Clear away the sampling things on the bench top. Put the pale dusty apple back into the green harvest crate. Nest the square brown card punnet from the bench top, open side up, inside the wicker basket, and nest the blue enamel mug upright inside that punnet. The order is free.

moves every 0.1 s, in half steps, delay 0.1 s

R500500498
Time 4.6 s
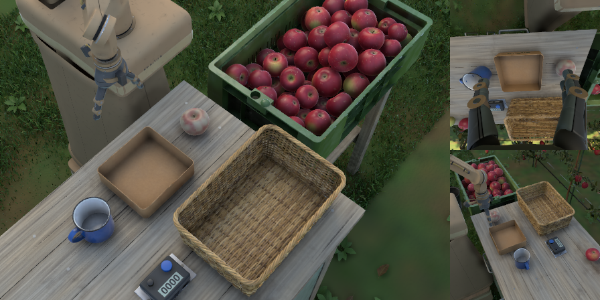C558 R433763444500600500566500575106t500437622i510562623m490562623e425688494

R500506498
R500520498e500518500
R502536498e500536500
R502544498e500544500
R500546498e500542498
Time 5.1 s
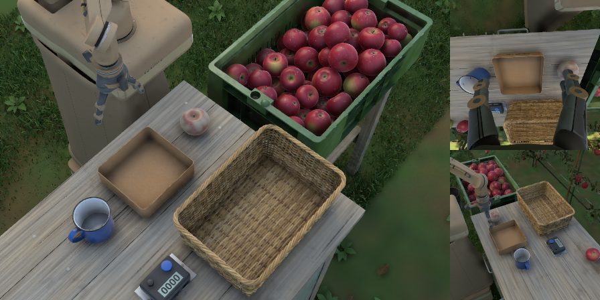C558 R433770444500600500566500575106t500437622i510562623m490562623e425695493

R500542498e500540500
R500528498e499536504
hold
R500502500
hold
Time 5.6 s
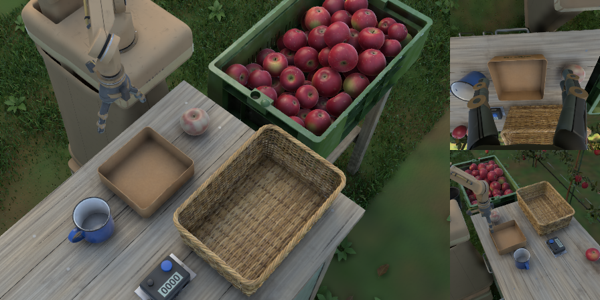C558 R433776444500600500566500575106t500437622i510562623m490562623e425701494

hold
hold
R513504503500510500500t500503500i500497500m500497500
R529506510500522500500t500505500i500495500m500495500
R547512518500534498500
R561518525502544498500t500504500i500496500m500496500
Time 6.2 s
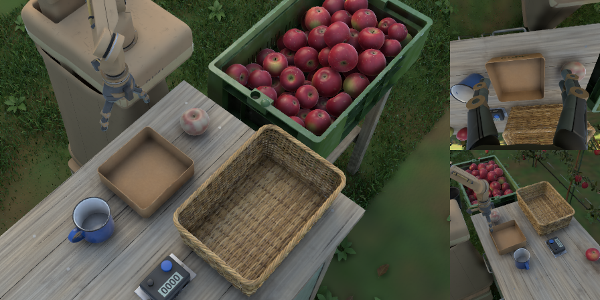C558 R438777446500600500575500567104t500440623i510558624m490558624e427701495

R565520526502548498500t500504500i500496500m500496500
R565524526502550498500t500502500i500501500m500501500
R563530527502550498500t500506502i500495501m500495501
R563534525502548500500t500500499i500499500m500499500
R563536525502548500500t500504501i500496501m500496501
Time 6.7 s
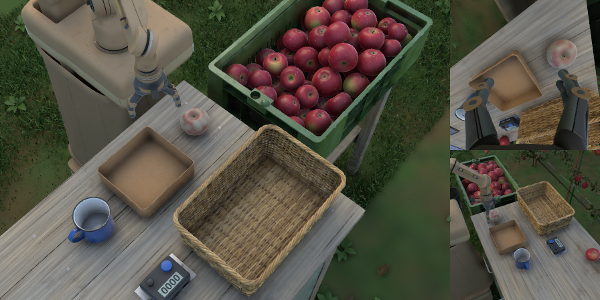C558 R456784454500600500597500526094t500446623i510554624m490554624e434702495

R561538525502550500500t500512501i500491501m500491501
R561542525502550500500t500501500i500500499m500500499
R558544522500546498500t500506500i500495500m500495500
R545536517500538498500t500493498i500505498m500505498
R531524511500526498500i500504499m500504499
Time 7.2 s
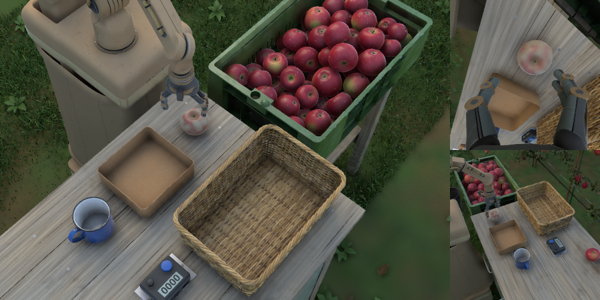C558 R472795461500600500598500481083t500452624i510549624m490549624e444707492

R515514505500514498500
hold
hold
hold
hold
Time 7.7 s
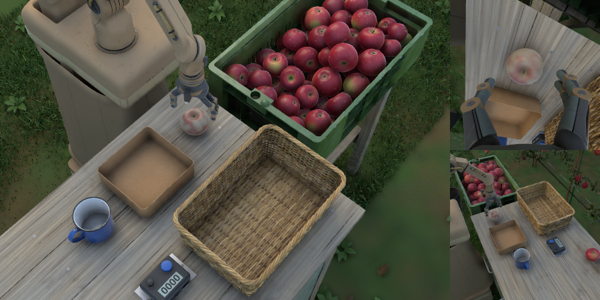C558 R475798462500600500596500472093t500446622i510553623m490553623e445708492

R500500498
hold
R499500496
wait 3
R500508498
R500518498
R498530498
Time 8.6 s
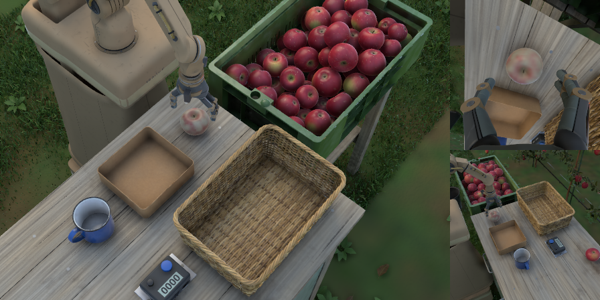C558 R475799462500600500596500472093t500446622i510553623m490553623e446709491

R498542498t500504500i500497500m500497500
R498548498500500502500t500510500i500492500m500492500
R498546500t500513500i500488500m500488500
R500534500i500488500m500488500
R500520498t500506500i500488500m500488500
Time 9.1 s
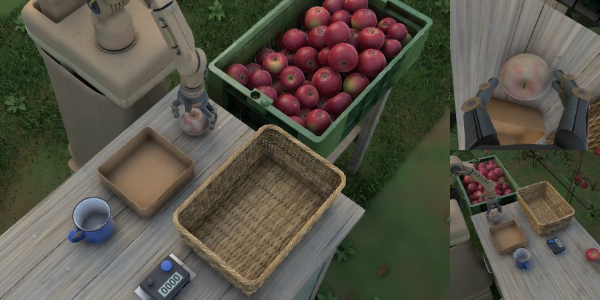C558 R475810462499600500596501472075t500456622i510545623m490545623e450714487

R500510498t500494500i500500501m500500501
Rt500499501i500498500m500499500
Rt500506501i500497500m500497500
Rt500513500i500489499m500489499
Rt500513499i500488499m500488499
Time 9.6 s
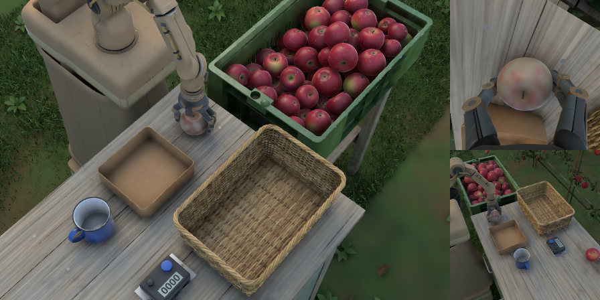C558 R475812462499600500596501472070t500456623i510540623m490540623e451715487

Ri500488499m500488499
Ri500488499
Rt500512500
R500496500
R507480505500504498500
R517460513500510498500
R536444531500520498500
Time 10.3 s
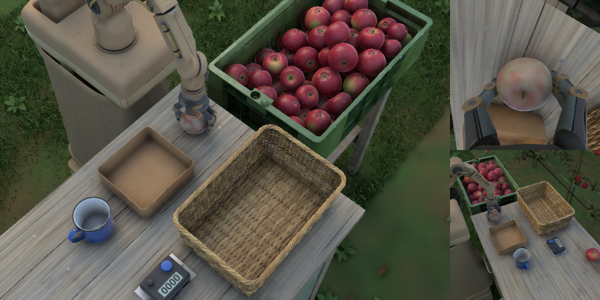C558 R476809463500600500595500470067t500457622i510538623m490538623e450713489

R554436547501532496500
R569446558503538493500
R576462565503542493500
R579476568503546493500
R582488572503546493500
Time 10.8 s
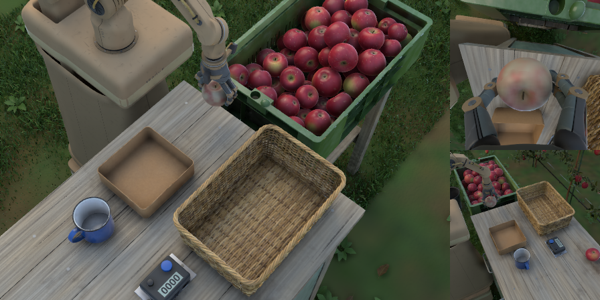C558 R494796479504600499580496440067t500457622i510538623m490538623e454709501

R582496572505546493500
R584500571506548490500
R583506569506548490500
R581512570506546490500
R581518570506544490500
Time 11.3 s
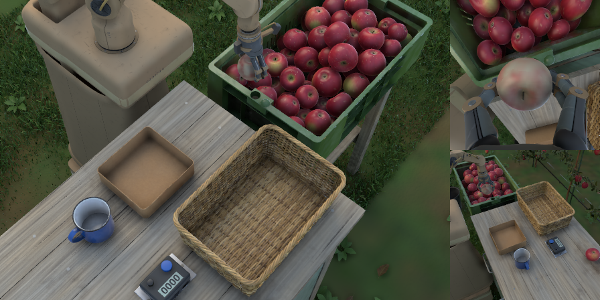C558 R517796499510600499545494411067t500457622i510538623m490538623e465718509

R577524567506542492500
R561526552506534492500
R540522534505524493500
R520512516503512495500
hold
